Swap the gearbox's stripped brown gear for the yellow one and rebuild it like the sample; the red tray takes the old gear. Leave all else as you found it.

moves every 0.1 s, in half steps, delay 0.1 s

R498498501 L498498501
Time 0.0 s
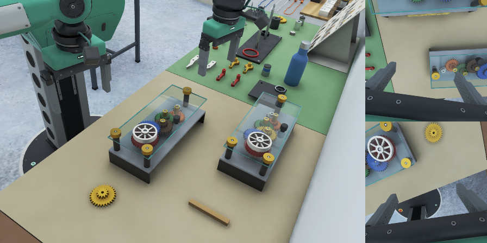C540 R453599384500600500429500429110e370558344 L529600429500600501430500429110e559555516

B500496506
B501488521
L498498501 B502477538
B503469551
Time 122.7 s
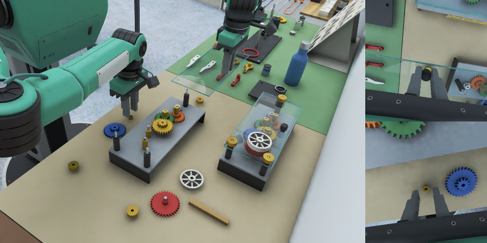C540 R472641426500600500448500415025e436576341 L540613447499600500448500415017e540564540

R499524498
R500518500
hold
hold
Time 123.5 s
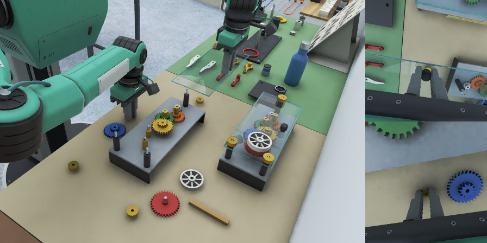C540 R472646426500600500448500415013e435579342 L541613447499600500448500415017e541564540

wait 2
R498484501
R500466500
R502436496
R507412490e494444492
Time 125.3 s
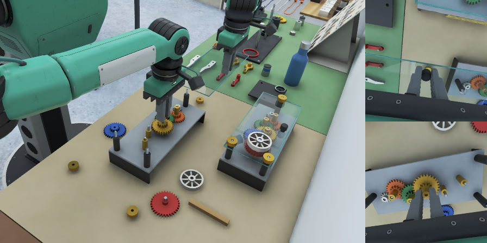C540 R497623401501600500447500415013e429567337 L540613447499600500448500415017e541563540

hold
R497498500
R497502500
R497506502
R497512502
R498518501
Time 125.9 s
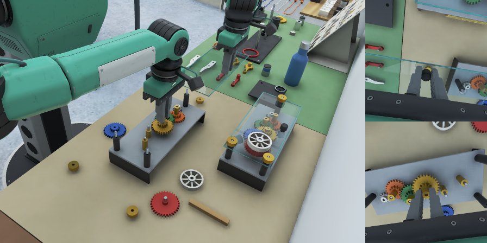C540 R497624401501600500447500415013e429567337 L540613447499600500448500415017e541563540

R498518501
hold
hold
R497500500500500500512
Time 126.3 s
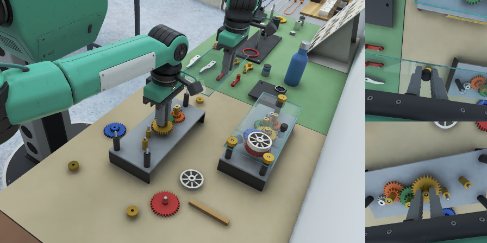C540 R497627402501600500447500415013e429569337 L540613447499600500448500415017e541563540

hold
hold
hold
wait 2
R498484501
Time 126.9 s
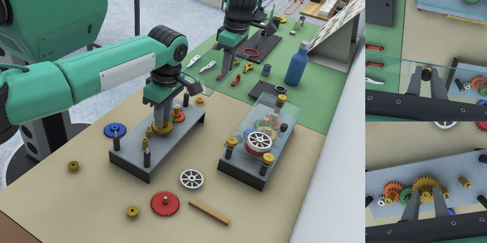C540 R497627402501600500447500415025e429569337 L540613447499600500448500415017e541563540

R494472502500500500511e501480502
R463468509
R428472519
R407482524
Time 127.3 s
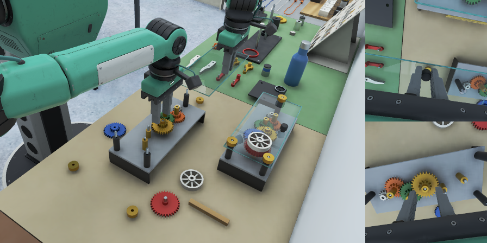C540 R491622403501600500447500415036e426565335 L541613447499600500448500415017e541563540

R399496527
R402518528
R410540525
R432562519501498502500e481532491
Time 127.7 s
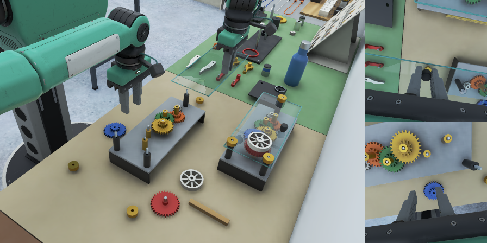C540 R473622408501600499447500415036e420566332 L540613447499600500448500415017e541563540

R456576511e492538496
R480564507
R491542504
R496522501
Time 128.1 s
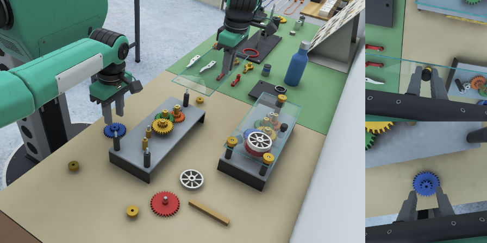C540 R463636411500600500448500414036e418573331 L541613447500600500448500415017e540564540

hold
hold
R498498501
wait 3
R500498503
hold
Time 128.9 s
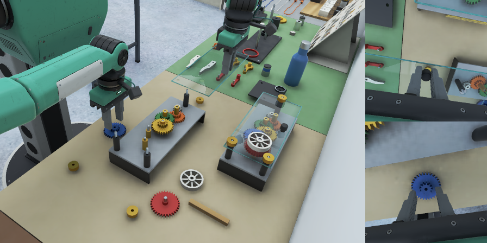C540 R463639411500600500448500414036e417575331 L540613447499600500448500415017e540564540

hold
hold
R499512498
R499522498
R499522498500502500500
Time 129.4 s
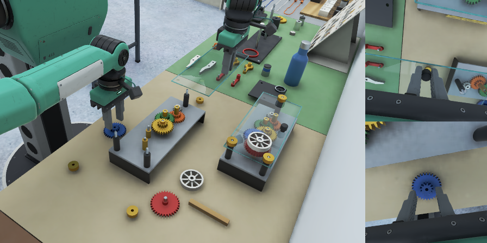C540 R463641411500600500448500414036e418576331 L540613447499600500448500415017e540564540

R500516500
R498510501
hold
hold
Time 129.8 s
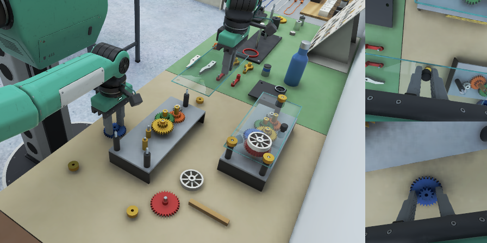C540 R463644411500600500447500415036e418578331 L540613447499600500448500415017e540564540

R497498500500500500464
hold
R498498501
hold
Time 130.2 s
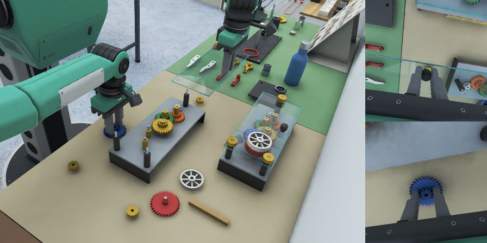C540 R463645411500600500447500415025e418578331 L540613447499600500448500415017e540564540

hold
hold
R498484501
R498466501
R502440499
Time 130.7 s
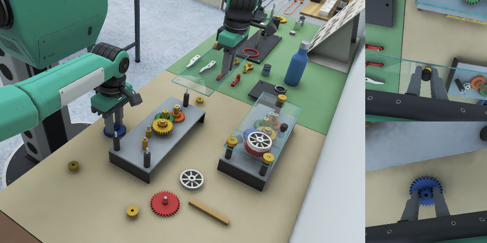C540 R463642411500600500447500415025e418576331 L540613447499600500448500415017e540564540

R510418493
R524410485
R537416476e498452501
R556438465e502464503
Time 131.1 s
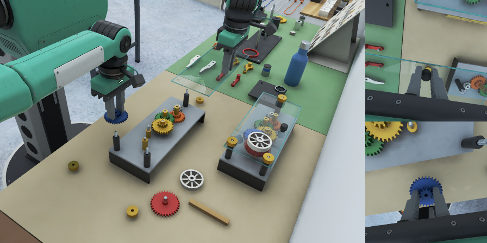C540 R466628409500600500448500415025e417569330 L540613447499600500448500415017e540564540

R572462456e509482506
R578484454e511494505
R572498456
R548510471
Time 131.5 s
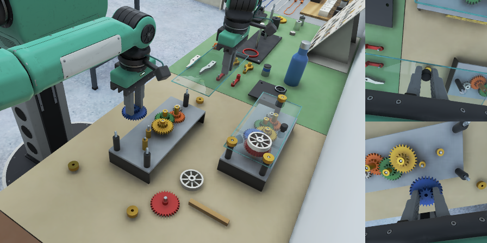C540 R483618399500600500447500415025e419563332 L541613447499600500448500415017e541564540

R526516484
R508512494
hold
hold
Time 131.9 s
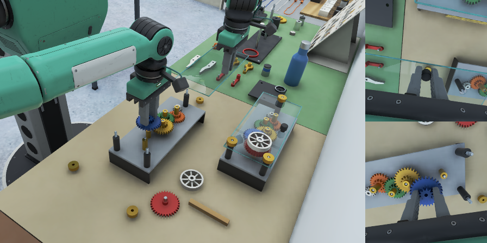C540 R488621396500600500448500415025e420565332 L540613447499600500448500415017e540564540

hold
hold
R500504500500494500500
R500510500500490500500
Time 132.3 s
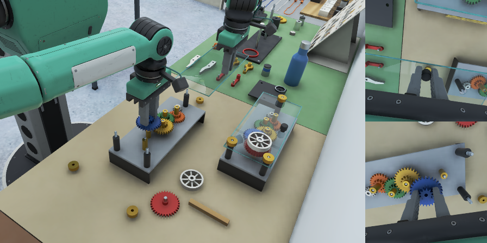C540 R488621396500600500449500414025e420565332 L540613447499600500448500415017e540564540

R498516501500492500500
R497520500
R497520500
R498518501
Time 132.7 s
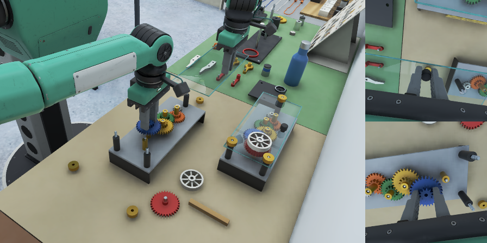C540 R488625396500600500452500412025e420567332 L540613447499600500448500415017e541564540

R498508501
hold
hold
R498500501499500498511
hold
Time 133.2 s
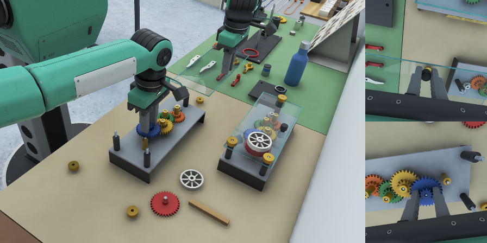C540 R488627396500600500452500412025e420568332 L540613447499600500448500415017e541564540

hold
hold
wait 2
R498484501
R499468496500500500490
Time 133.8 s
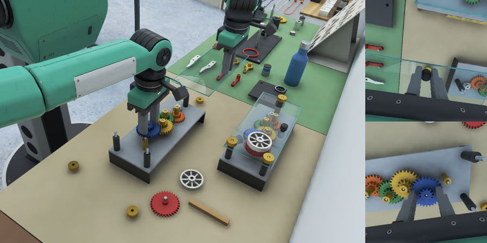C540 R488627396500600499452500412036e420568332 L540613447499600500448500415017e541564540

R506452471
R517448444500502500500
R525464418
R529484403502502499500
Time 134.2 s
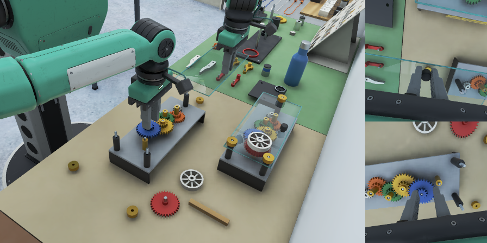C540 R490618389500600499451500413026e417564331 L540613447499600500448500415017e540564540

R529498396500504500500e475502489
R529504399e483500493
R528522404
R526542415499502498500
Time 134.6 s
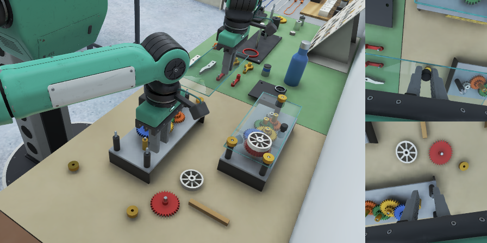C540 R498618365500600500450500413026e411565328 L540613447499600500448500415017e540564540

R519564437
R509578461500502500500
R503568483
R500546497499502498500
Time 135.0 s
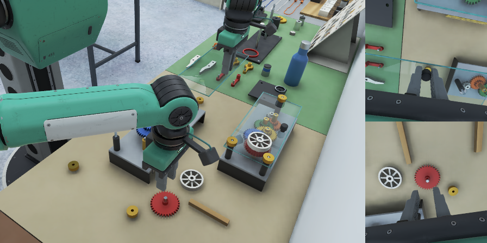C540 R501630353500600501449500414026e411571328 L540613447499600500448500415017e540564540

R498522501
hold
hold
hold
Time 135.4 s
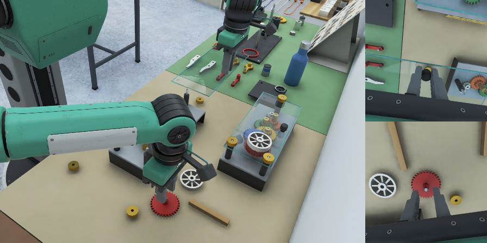C540 R501637352500600500448500415026e411574328 L540613447499600500448500415017e541564540

R498510501
R498522501
R498526501
R498522501
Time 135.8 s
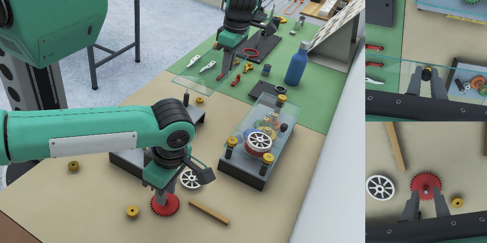C540 R501640352500600500448500415026e411575328 L540613447499600500448500415017e541564540

R500518503
R500516503
R498510501
hold
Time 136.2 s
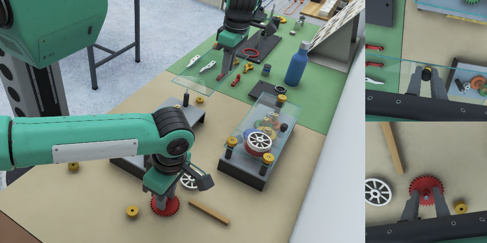C540 R501644352500600500448500415026e411577328 L540613447499600500448500415017e540564540

hold
R498496501500500500474
hold
hold
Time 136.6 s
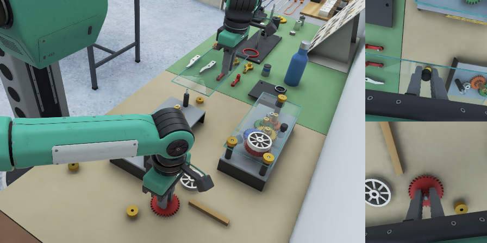C540 R501644352500600500448500415013e411577328 L540613447499600500448500415017e540564540

hold
hold
R498498501
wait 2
R498484501
R498466501
R498438504e506468501
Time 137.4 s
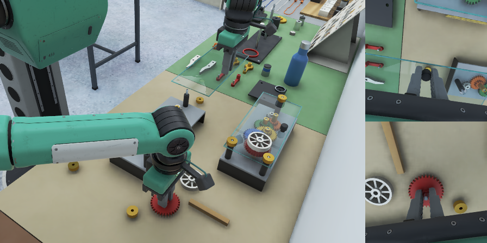C540 R501641352501600500448500415012e411576328 L540613447499600500448500415017e540564540

R496416508
R491404519
R483408532
R474422553
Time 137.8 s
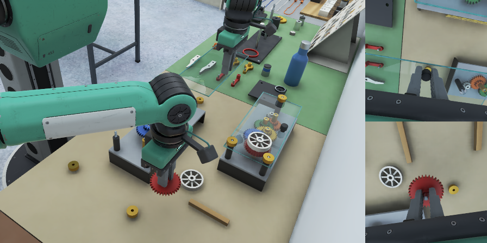C540 R500622356501600500448500415012e410567328 L540613447499600500448500415017e541563540

R466442573
R461468587
R459490591
R460508585e515498507
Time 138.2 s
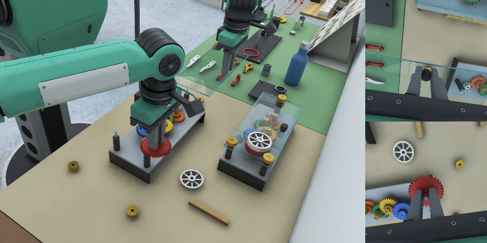C540 R493614371501600500448500415012e410564328 L540613447499600500448500415017e541563540

R464520574
R478528548
R489528523
R496518508
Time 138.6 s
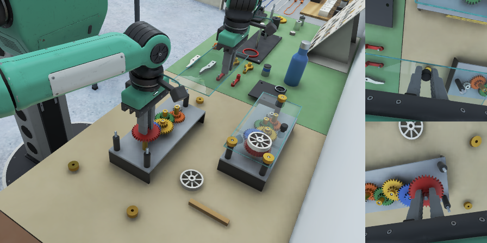C540 R487620385500600500448500415012e412565329 L540613447499600500448500415017e541563540

hold
hold
hold
R497504500500506500500
R497512500500510500500
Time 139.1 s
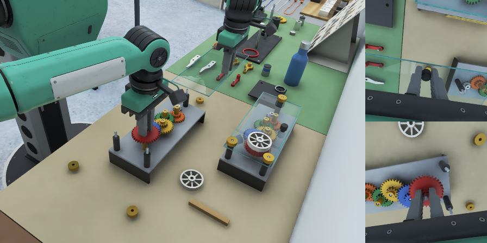C540 R487621385500600500448500415012e412566329 L540613447499600500448500415017e541563540

R497518500
R497518500
R498510501
R498502501
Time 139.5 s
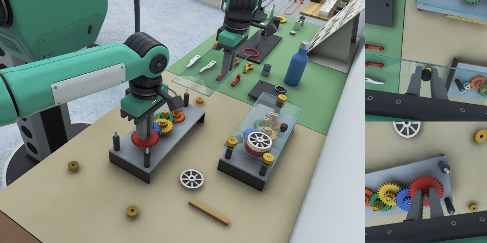C540 R487625385500600500444500417012e412568328 L540613447499600500448500415017e541563540

hold
hold
R498498501500500500513
hold
hold
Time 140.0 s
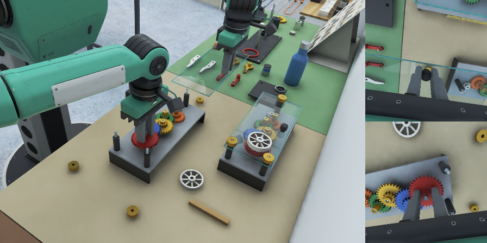C540 R487625385500600500444500417025e412568328 L540613447499600500448500415017e541563540

hold
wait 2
R498488501
R498478501
R498468501
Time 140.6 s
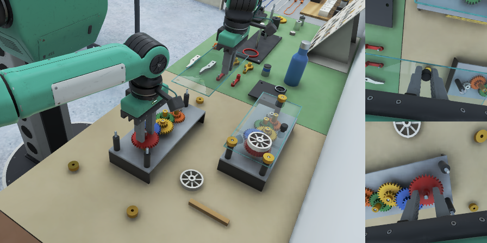C540 R487624385500600500444500417025e412567328 L540613447499600500448500415017e541563540

R498464494499500498509
R496470463500498500500
R493480431500494500500 L496498498
R490488409500492500500e452496485 L483498480
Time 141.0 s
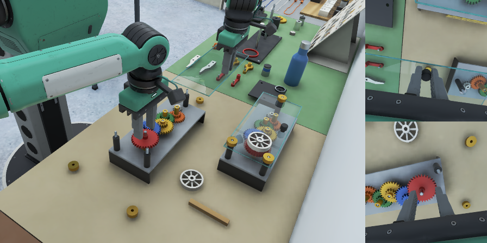C540 R486617377501600500446500416034e407565327 L540613447499600500448500415017e541563540

R491496401500492500500e447498484 L469496460
R491506401500492500500 L455496441
R492518405500492500500 L443496427
R494540419497492500500 L439498421e499494412
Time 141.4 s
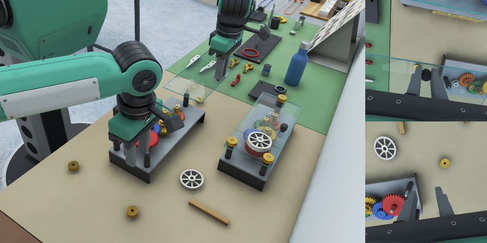C540 R485618358500600501451501413034e399565324 L533613437500600501448500415017e541563532

R494562436497492500500 L440498422e495492413
R494576460500492500500 L441498424e490492409
R497576478500494500500 L440498422
R499558491499496498500 L440496422
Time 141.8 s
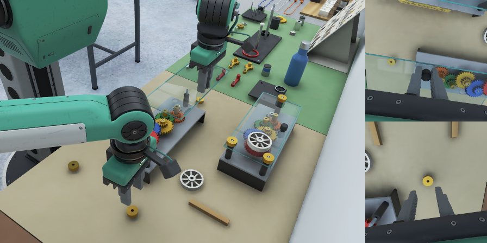C540 R484632346500600501456501410034e393570323 L520613420500600501448501415017e540562513

R497540500 L441498424
R498518504 L446502431
L452508439
L469514460e483506456
